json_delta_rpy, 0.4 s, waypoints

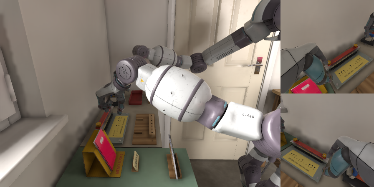R 843 -183 172, -2 27 -96, 99 16 3, 24, tips 21 28 153, 22 88 155, 9 55 93. L 838 117 173, -1 -28 -96, -97 22 -5, 23, tips 21 -27 153, 22 -89 155, 9 -54 93. Base. Camera 672 771 485, 6 -94 -34, -100 -6 -2

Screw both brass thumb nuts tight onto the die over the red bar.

{"right": {"position": {"x": -46.7, "y": -18.5, "z": 18.7}, "rotation": {"roll": 8.7, "pitch": 2.6, "yaw": -7.3}, "thumb": {"thumb_x": 0.1, "thumb_y": -0.1, "thumb_z": 0.0}, "index": {"index_x": 0.0, "index_y": 0.1, "index_z": 0.0}, "middle": {"middle_x": 0.0, "middle_y": 0.0, "middle_z": 0.1}}, "left": {"position": {"x": -46.1, "y": 17.0, "z": 17.2}, "rotation": {"roll": -8.0, "pitch": 4.1, "yaw": 11.5}, "thumb": {"thumb_x": 0.0, "thumb_y": 0.2, "thumb_z": 0.0}, "index": {"index_x": -0.6, "index_y": 0.6, "index_z": -0.1}, "middle": {"middle_x": -0.2, "middle_y": -0.2, "middle_z": 0.4}}, "base": {"forward": -0.1, "left": 0.0, "turn_left": 0.0}}
